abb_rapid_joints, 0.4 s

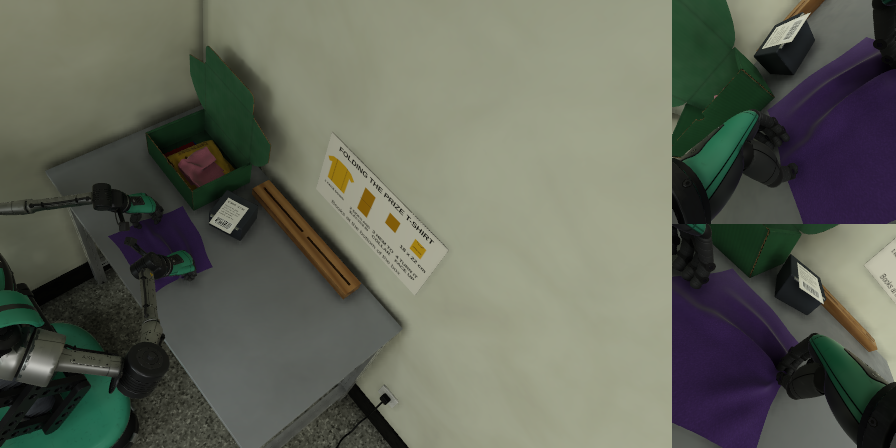R joints 62 41 -91 102 24 -59 75, 495 -97 16, 1 0 -100, 100 8 1, 0, tips 16 46 122, 21 57 125, 5 55 124, -12 52 122, -28 53 109. L joints 18 18 -30 99 7 -68 26, 511 109 15, 2 1 -100, -99 13 -1, 36, tips 14 -21 124, 21 -72 125, 4 -72 125, -12 -72 122, -28 -74 109. Torso joints 313. Base. Camera 131 -797 1534, 48 30 -82, 74 -65 19
T_ROB_R: MoveAbsJ [62.5,41.2,-91.1,101.6,24.3,-59.4,75.4], vmax, fine, tool0;
T_ROB_R: g_MoveTo 0.0;
T_ROB_R: Set_thumb [15.5,45.8,121.6];
T_ROB_R: Set_index [20.6,57.4,125.5];
T_ROB_R: Set_middle [4.6,55.1,123.8];
T_ROB_R: Set_ring [-12.3,51.6,121.8];
T_ROB_R: Set_little [-27.8,53.2,109.3];
T_ROB_L: MoveAbsJ [18.0,18.2,-30.1,98.7,6.8,-67.6,25.6], vmax, fine, tool0;
T_ROB_L: g_MoveTo 36.2;
T_ROB_L: Set_thumb [14.4,-21.0,124.4];
T_ROB_L: Set_index [21.2,-72.2,125.4];
T_ROB_L: Set_middle [3.9,-72.4,125.2];
T_ROB_L: Set_ring [-12.3,-72.1,121.8];
T_ROB_L: Set_little [-27.6,-74.1,109.0];
Set_torso [313.0];
Set_base [0.0,0.0,0.0];

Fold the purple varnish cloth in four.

T_ROB_R: g_MoveTo 0.4;
T_ROB_R: Set_thumb [19.0,69.1,109.3];
T_ROB_R: Set_index [19.7,39.1,117.4];
T_ROB_R: Set_middle [4.9,48.7,120.7];
T_ROB_R: Set_ring [-12.3,51.5,121.8];
T_ROB_R: Set_little [-27.7,53.6,109.3];
T_ROB_L: MoveAbsJ [17.8,18.2,-30.2,98.3,6.7,-66.9,25.6], vmax, fine, tool0;
T_ROB_L: g_MoveTo 6.5;
T_ROB_L: Set_thumb [16.8,-44.8,118.2];
T_ROB_L: Set_index [20.2,-59.6,122.9];
T_ROB_L: Set_middle [3.9,-65.8,123.3];
T_ROB_L: Set_ring [-12.3,-67.1,121.8];
T_ROB_L: Set_little [-27.6,-69.1,109.0];
